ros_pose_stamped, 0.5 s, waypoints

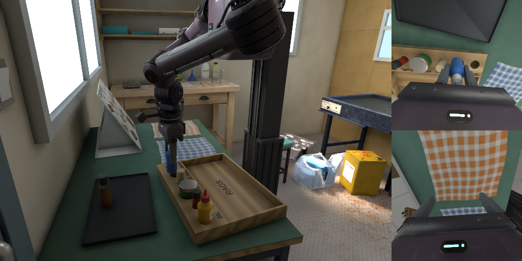R 270 -264 100, 0 0 -100, -100 5 0, 110. L 354 233 110, 1 0 -100, 12 -99 0, 33. Base. Camera 467 934 460, -25 -90 -35, -96 27 0
right_pose: {position: {x: 0.2704, y: -0.2636, z: 0.0999}, orientation: {x: -0.688, y: 0.726, z: 0.001, w: 0.001}}
right_gripper: {position: 0.1100}
left_pose: {position: {x: 0.3539, y: 0.2327, z: 0.1103}, orientation: {x: -0.998, y: -0.060, z: -0.004, w: 0.002}}
left_gripper: {position: 0.0327}
base: {forward: 0.0000, left: 0.0000, turn_left: 0.000}

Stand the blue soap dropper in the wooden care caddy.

right_pose: {position: {x: 0.2709, y: -0.2638, z: 0.0998}, orientation: {x: -0.688, y: 0.726, z: 0.001, w: 0.001}}
left_pose: {position: {x: 0.3409, y: 0.2227, z: 0.1027}, orientation: {x: -0.998, y: -0.060, z: -0.002, w: 0.001}}
left_gripper: {position: 0.0217}
